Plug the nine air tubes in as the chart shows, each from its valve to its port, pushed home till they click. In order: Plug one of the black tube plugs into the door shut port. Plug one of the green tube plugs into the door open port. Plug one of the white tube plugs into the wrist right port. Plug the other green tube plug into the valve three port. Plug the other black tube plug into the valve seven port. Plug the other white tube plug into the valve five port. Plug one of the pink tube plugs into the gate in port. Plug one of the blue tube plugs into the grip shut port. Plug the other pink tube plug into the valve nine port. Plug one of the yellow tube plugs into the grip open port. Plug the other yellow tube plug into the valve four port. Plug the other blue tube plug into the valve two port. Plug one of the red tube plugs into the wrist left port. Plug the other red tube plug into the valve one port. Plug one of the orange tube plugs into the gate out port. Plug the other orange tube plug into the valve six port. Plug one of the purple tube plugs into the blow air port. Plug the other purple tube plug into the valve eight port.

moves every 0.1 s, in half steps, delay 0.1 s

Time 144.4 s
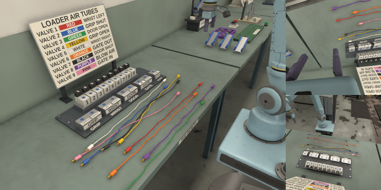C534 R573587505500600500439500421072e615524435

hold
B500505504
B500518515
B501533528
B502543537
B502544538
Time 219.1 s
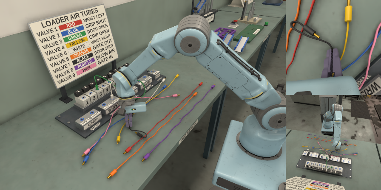C534 R479656415503594465400501492002e534556406

R533494526500504500500
R543496535502506500500
R550498544502508500500
R556500550500508500500
R552500550500508500500
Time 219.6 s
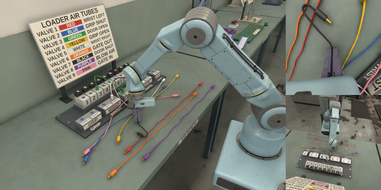C534 R487655423501594466400500496002e539551410

R550500550500510500500
R548500551500508500500
R542502545502506500500e512494517
R531502537502504500500
R521500526
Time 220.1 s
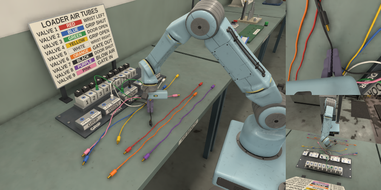C534 R502655438498594466400500505002e545548417

R517500520500502500500
R509500509
hold
hold
hold
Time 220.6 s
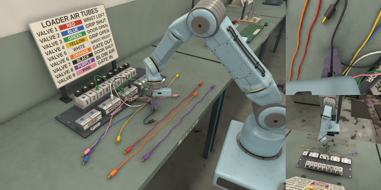C534 R506655442498594466400500506002e546547419

hold
R500500500500500500516
hold
hold
hold
hold
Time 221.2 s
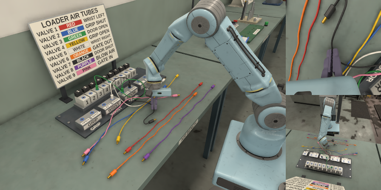C534 R506655442498594466400500506002e546547419

hold
hold
hold
R500496500500498500500
R500488500498494500500
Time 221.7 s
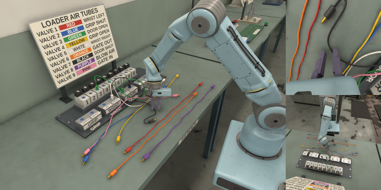C534 R506655442498594466400500506018e546547419

R500478498498488500500
R498474496498480500500
R497472494498472500500
R497470492496468498500
R499468490496464498500
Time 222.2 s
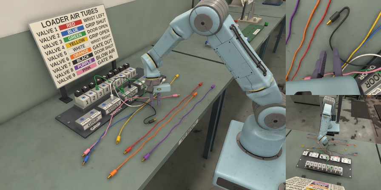C534 R506650441503594465400499491018e548545419

R499470490496464498500
R497470490496464498500
R497472488496464498500
R497474488496464497500
R497474488496466497500
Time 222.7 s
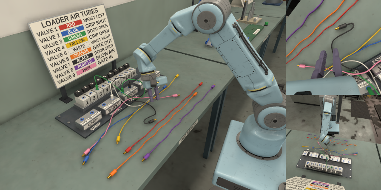C534 R505641439516592464410500457018e550544419

R496476486494464497500
R496476486494464497500
R496476486495464495500
R496478486495466495500
R496478484495466495500
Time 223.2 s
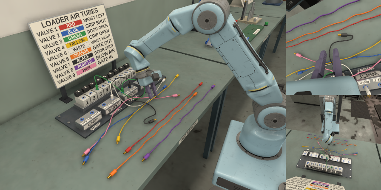C534 R504634435532589468429500429018e549544418

R496478484495464495500
R496482482495464493500
R494484481495466493500
R493488479497466492500
R493494477497466490500
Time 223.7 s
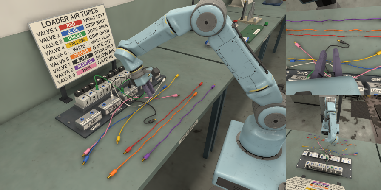C534 R503628430546586478457500410018e547546416

R491500475497466490500
R493506477497466490500
R493508477499464490500
R493514479499466488500
R493518479501466488500
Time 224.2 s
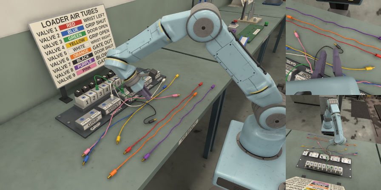C534 R501628424559581494489500401018e542549412

R494518483501466488500
R494520483501466488500
R496520482503468490500
R496522480503466490500
R494522483505466487500
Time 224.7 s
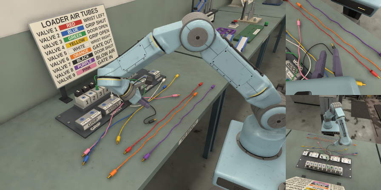C534 R499634419566573515522500402018e536554406

R494526485505466487500
R494526485505466489500
R497526488507468489500
R499526492507472491500
R500524496503480494500
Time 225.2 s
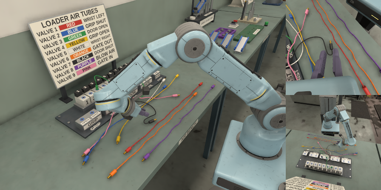C534 R498641414565565539551500414018e531559398

R502522500502490496500
R502520502502494498500
R500512502
R500504502
hold
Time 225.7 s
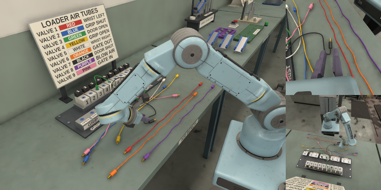C534 R498646414563561548561500420018e529562395

hold
hold
R507506507500504502500
R514514514500508502500
R523526521498512500500
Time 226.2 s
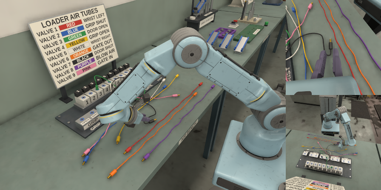C534 R499647415563562547559501420018e529562396

R525534525498514500500
R519534520500510500500
R509528509500506500500
R502518500
R502510500
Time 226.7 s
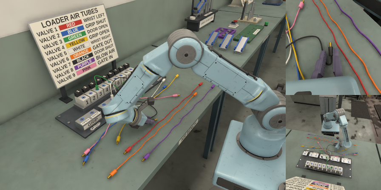C534 R504655420567562540551500414018e527564401

R500506500
R500506500
R500506500500500500482
hold
hold
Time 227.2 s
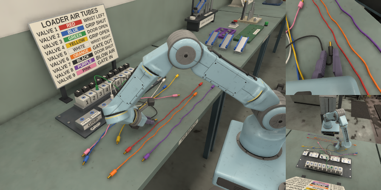C534 R503656420567562541551502414015e526565401

hold
hold
hold
R502490498498500500500
R498472502498502502500
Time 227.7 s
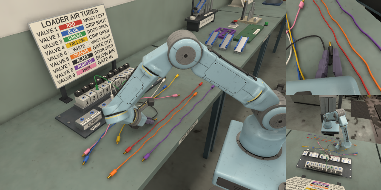C534 R503655420567562541551502414011e526565401

R495454509495508509500
R493444511492516515500
R492436515490520521500
R490430517491522523500
R488430522489524526500
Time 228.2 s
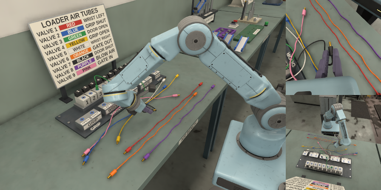C534 R502643423563571531542502409011e534556405

R487436524489524526500
R487440526491524525500
R485442528493524527500
R484446530495524527500
R482450534497524527500
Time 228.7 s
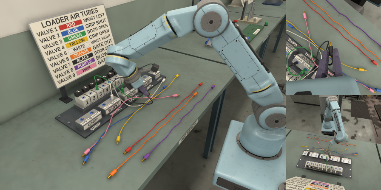C534 R498625429548587511520501402011e547545412

R480454539497524527500
R479458541497524529500
R477466543499524528500
R475470547501524528500
R474476550501524528500
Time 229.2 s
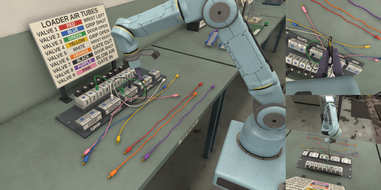C534 R492613440525597500496501400011e555540417

R474482550503524526500
R472486552505524528500
R472490552507524527500
R472492554507524527500
R470494556509524527500
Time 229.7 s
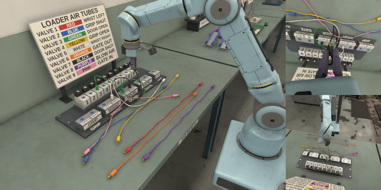C534 R484608455497600501471500404011e558539421

R473498558511524525500
R472502556511522525500
R470506556513524527500
R471508558513524525500
R471512558515524522500
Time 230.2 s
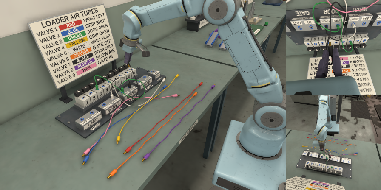C534 R476608471474596514450500413011e558540424

R471518562517524524500
R471526562517524524500
R473532560519524522500
R475544557521524520500
R476554553518522518500
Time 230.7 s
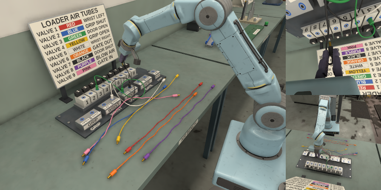C534 R468615488460584536432499427011e553544426

R481562543511514511500
R488566532507508505500
R492552519
R495538509
R498520502
